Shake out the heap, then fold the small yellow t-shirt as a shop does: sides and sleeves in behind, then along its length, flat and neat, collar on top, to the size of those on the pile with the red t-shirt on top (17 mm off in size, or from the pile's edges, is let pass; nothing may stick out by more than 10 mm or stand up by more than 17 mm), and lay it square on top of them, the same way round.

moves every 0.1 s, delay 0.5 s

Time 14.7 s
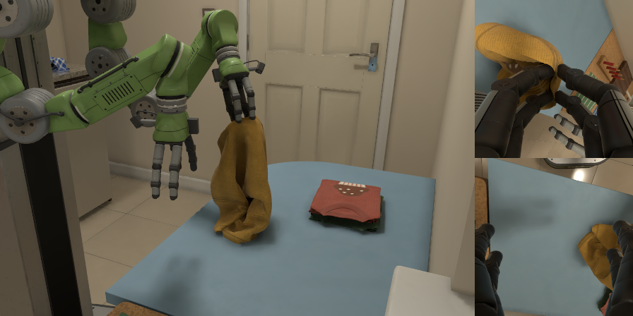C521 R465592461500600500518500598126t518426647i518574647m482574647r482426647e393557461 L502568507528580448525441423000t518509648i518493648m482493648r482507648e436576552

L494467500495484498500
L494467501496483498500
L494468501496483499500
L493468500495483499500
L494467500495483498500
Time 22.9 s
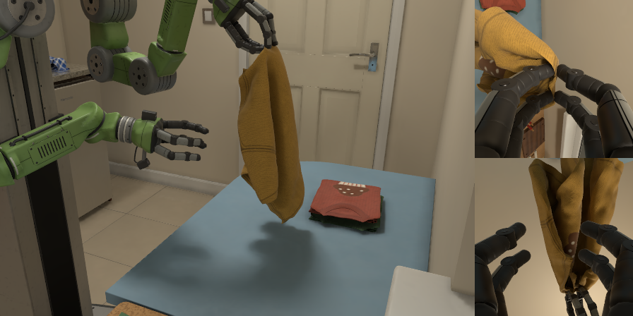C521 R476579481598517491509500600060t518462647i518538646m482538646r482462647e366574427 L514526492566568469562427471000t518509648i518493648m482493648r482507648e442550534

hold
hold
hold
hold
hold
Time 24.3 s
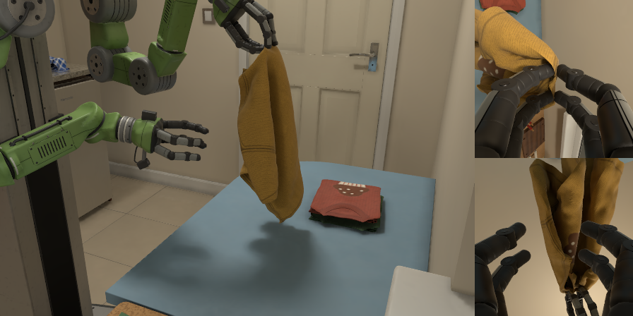C521 R476579481598517491509500600060t518462647i518538646m482538646r482462647e366574427 L514526492566568469562427471000t518509648i518493648m482493648r482507648e442550534

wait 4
R513497499499504496500t500505500i500495500m500495500r500504500
R527494497498508493500t500507499i500490499m500490499r500510498
R533492497498510491500t500502500i500498500m500498500r500502500
R532493498498509491500t500504499i500495499m500495499r500506499
R527496497499506494500t500500501i500502501m500502501r500498501
R522498496t500501500r500499500
R518499495
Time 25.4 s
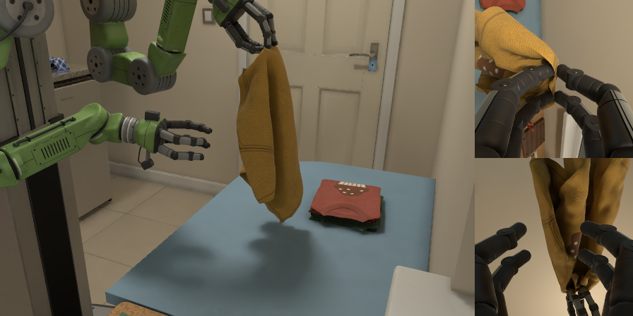C521 R482578480598512486515500599053t518465647i518534646m482534646r482466647e368577433 L514526491566568469562427471000t518509648i518493648m482493648r482507648e442550534

R517500495
R517500496
R517500497
R510499498
hold
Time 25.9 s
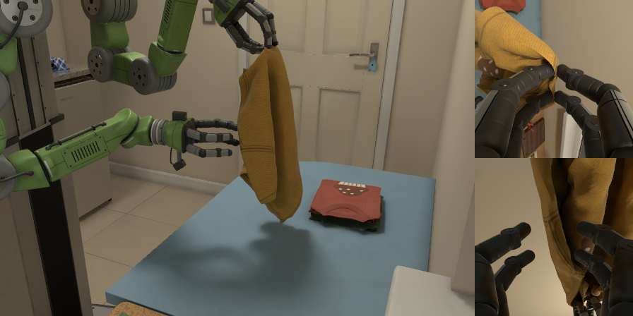C521 R495576478597503477523500597050t518467647i518533647m482533647r482468647e374582444 L514526492566568469562427471000t518509648i518493648m482493648r482507648e442550534

hold
R498500500
hold
hold
hold
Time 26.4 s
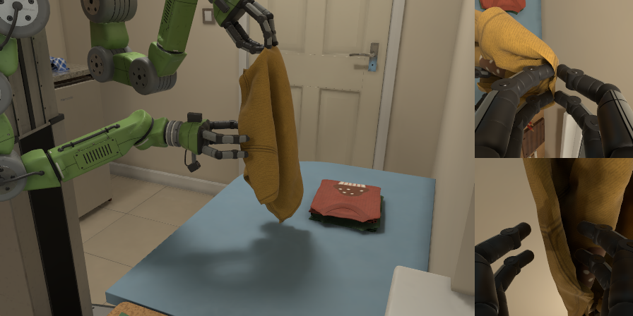C521 R503576476597503477523500597050t518467647i518533647m482533647r482467646e377584450 L514526492566568469562427471000t518509648i518493648m482493648r482507648e442550535

hold
hold
hold
hold
hold
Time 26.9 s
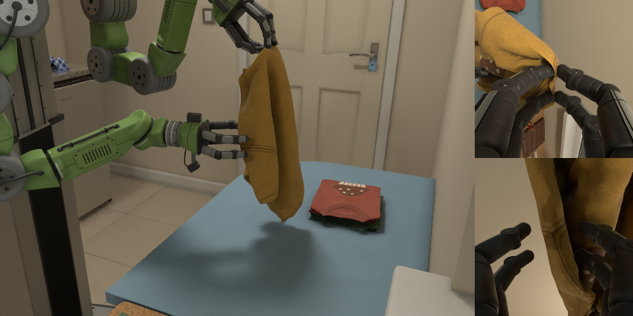C521 R503577476597503477523500597050t518467647i518533647m482533647r482467646e377584450 L514526492566568469562427471000t518509648i518493648m482493648r482507648e442550534

hold
hold
hold
hold
hold
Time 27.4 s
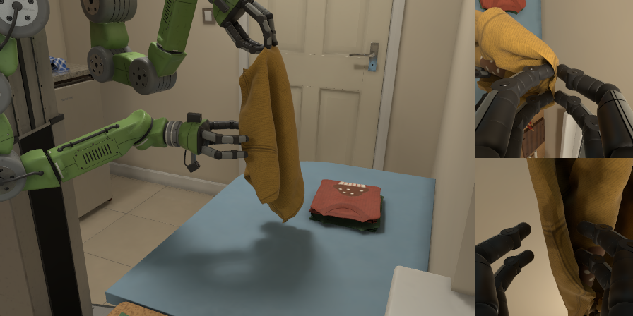C521 R502576476597503477523500597050t518467647i518533647m482533647r482467646e377584450 L514526492566568469562427471000t518509648i518493648m482493648r482507648e442550534

hold
hold
hold
hold
Rt500505500i500495500m500495500r500505500
R500499500
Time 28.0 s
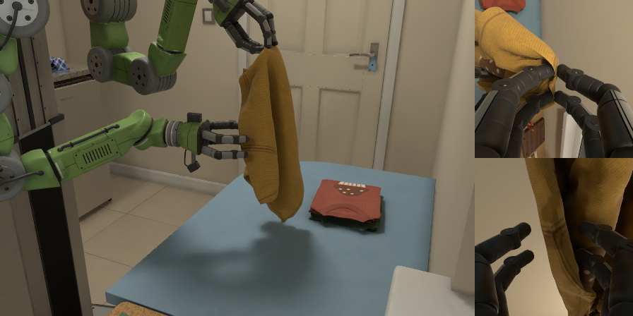C521 R503576476597503477523500597050t518467647i518533647m482533647r482467646e377584450 L514526492566568469562427471000t518509648i518493648m482493648r482507648e442550534

R500499499t500505500i500495500m500495500r500505500
Rt500505500i500494500m500494500r500505500
R499500499t500505500i500494500m500494500r500505500
R499500498t500505500i500494500m500494500r500505500
Rt500505500i500494500m500494500r500505500
R500499499t500505500i500494500m500494500r500505500
Rt500505500i500494500m500494500r500505500
